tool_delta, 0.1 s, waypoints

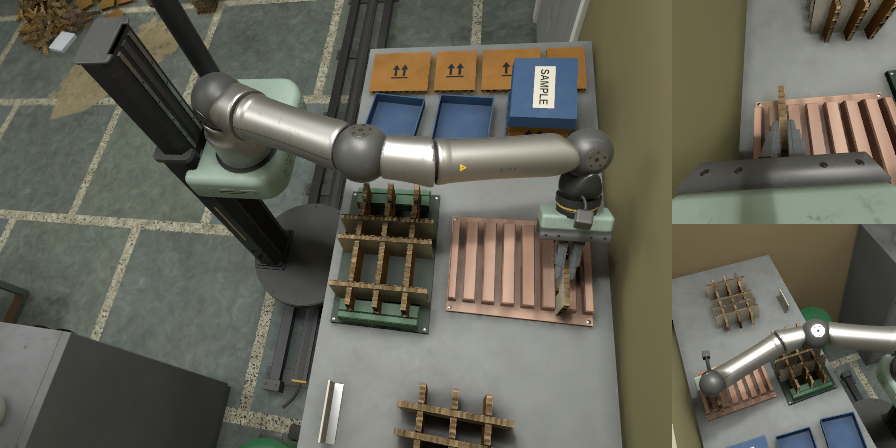R 241 865 299, -11 78 -61, -99 0 17, 9. Camera 1797, -19 88 44, 98 21 0

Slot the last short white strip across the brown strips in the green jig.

R528508459500500500498
